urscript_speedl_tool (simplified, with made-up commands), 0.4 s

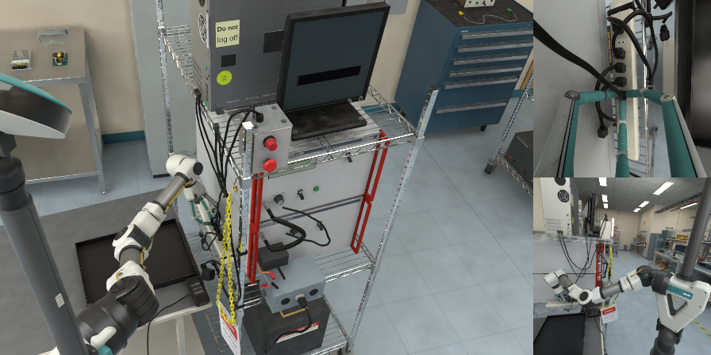R -123 1528 1409, 41 91 -9, -88 42 20, 14, tips 0 -12 197, 9 10 198, -12 8 198. Base. Camera 1608, 4 67 74, 100 -6 0

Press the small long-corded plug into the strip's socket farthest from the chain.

speedl(in_tool([-0.004, -0.001, 0.011, 0.00, 0.00, 0.00]), a=5)
rq_move(191)
set_thumb([0.000, 0.000, 0.000])
set_index([0.000, 0.000, 0.000])
set_middle([0.000, 0.000, 0.000])
set_base([0.000, 0.000, 0.000])
